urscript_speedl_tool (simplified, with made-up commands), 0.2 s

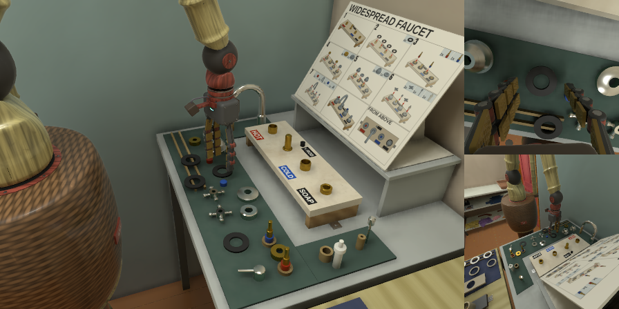R -32 549 821, -1 100 -1, 56 0 -83, 70. Camera 599, 0 55 84, 100 1 0

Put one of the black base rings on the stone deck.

speedl(in_tool([-0.001, 0.001, 0.021, 0.00, 0.00, 0.00]), a=5)
rq_move(119)
